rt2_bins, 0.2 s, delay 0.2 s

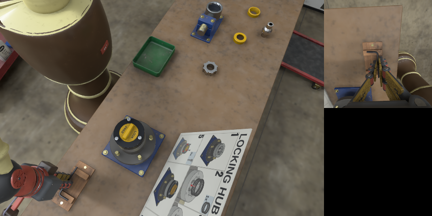R 341 -532 33, 2 8 -100, -99 13 0, 4. Camera 629 -487 726, -13 38 -91, 94 35 1

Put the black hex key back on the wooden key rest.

0 128 129 127 127 129 128 215
